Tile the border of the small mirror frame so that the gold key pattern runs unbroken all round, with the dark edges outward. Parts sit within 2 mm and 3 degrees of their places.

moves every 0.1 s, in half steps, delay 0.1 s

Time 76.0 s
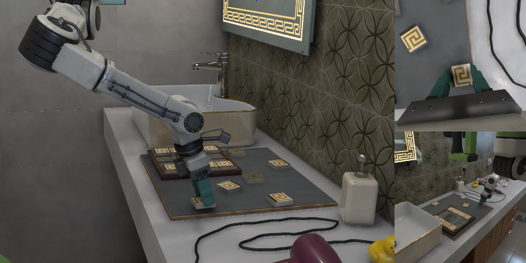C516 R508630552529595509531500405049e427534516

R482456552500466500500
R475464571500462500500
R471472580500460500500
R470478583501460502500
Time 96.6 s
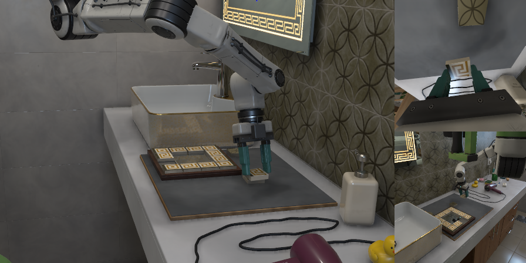C516 R539620575512594469594499534049e486518543

R416490562500504500500
R417494563
R417494563501504502500
R417496563
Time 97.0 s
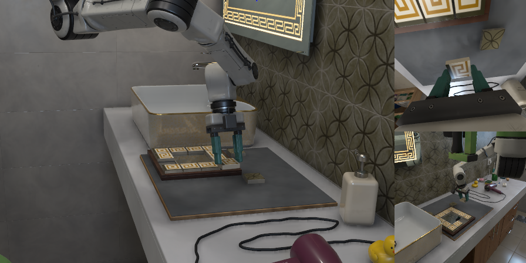C516 R522618588512594468595499532049e487514545

R417500563498504501500
R417504563
R417506563500504500500
R418508562
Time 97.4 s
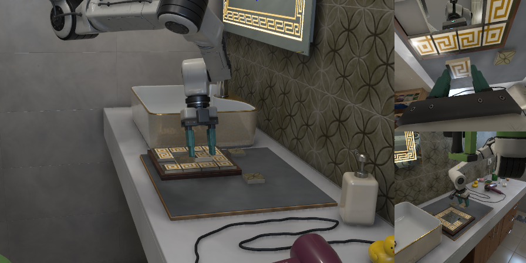C516 R504618601511594468596499529049e492516550

R418512562501504502500
R423516558
R432522550
R450526537500502500500
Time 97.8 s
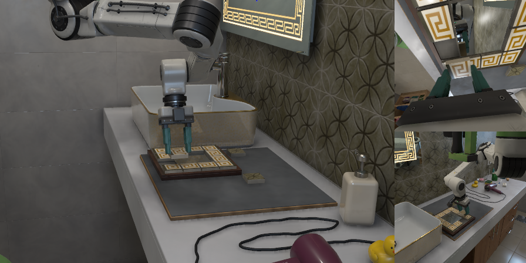C516 R488621614510594468596499527049e500525561

R469526523500504500500
R486516511
R496506505
hold
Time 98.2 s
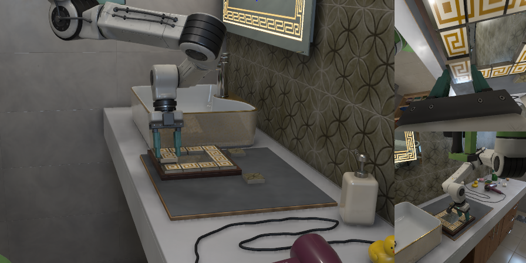C516 R482626618509594468597500526049e504534568

hold
hold
R500508500e497512499
R502518499498498501500e499518498
R502522499
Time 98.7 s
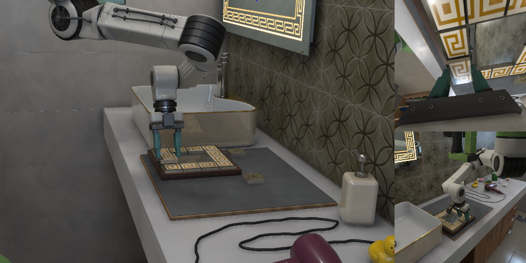C516 R482627618509594468597500526049e504534568

R500518500500500500500
hold
hold
hold
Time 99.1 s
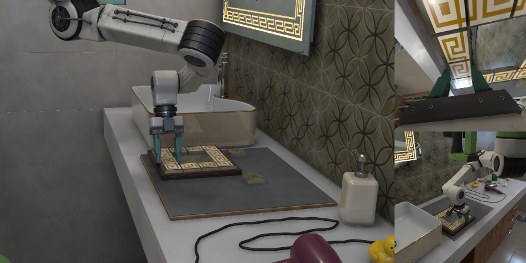C516 R482630618509594468597500526049e503537568

R500500500500500500540
R500500500500500500540
R500500500500500500540
R500500500500500500540
R498500501500500500535
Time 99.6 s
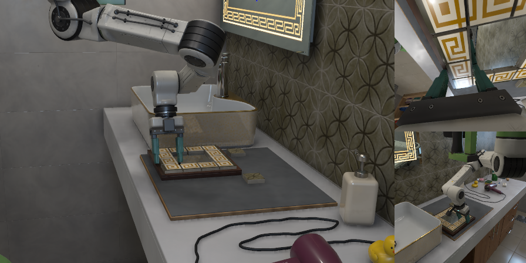C516 R482630618509594468597500526064e503537568

hold
hold
hold
hold
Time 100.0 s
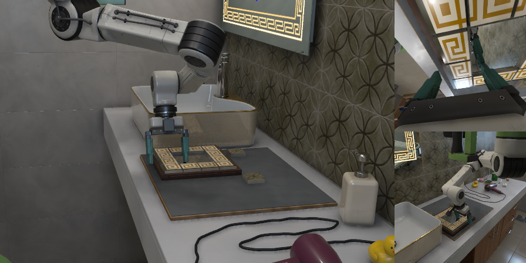C516 R482630618509594468597500526094e504538568

hold
R500492500
R500480500
R503460501
R507440503
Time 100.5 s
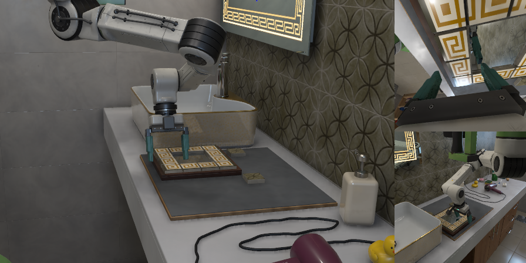C516 R482628618509594468597500526094e504536568

R514430508
R523430515
R533432520
R546436526
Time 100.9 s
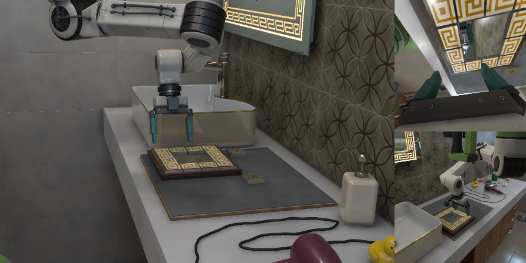C516 R486613620509594468597500526094e504526567

R557440534
R566442540
R554456533
R528478516
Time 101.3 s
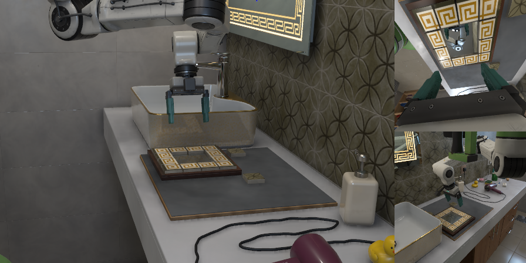C516 R498601628509594468597500526094e504516570

hold
hold
hold
hold
